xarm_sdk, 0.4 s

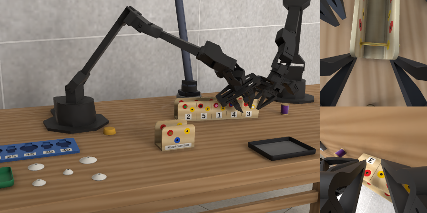R 268 72 52, -27 56 -78, -22 -83 -52, 28. L 222 157 41, -10 -48 -87, -97 23 -1, 60. Camera 1323 -754 404, -87 41 -26, 43 90 1
right.set_servo_cartesian([268.1, 71.6, 51.7, -146.3, 20.4, -1.7])
right.set_gripper_position(358)
left.set_servo_cartesian([222.4, 156.6, 40.7, -179.3, -29.3, -103.8])
left.set_gripper_position(770)

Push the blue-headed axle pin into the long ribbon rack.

right.set_servo_cartesian([258.6, 36.9, 55.9, -147.8, 20.5, -1.7])
left.set_servo_cartesian([222.4, 156.5, 40.8, -179.2, -29.2, -103.8])
left.set_gripper_position(641)
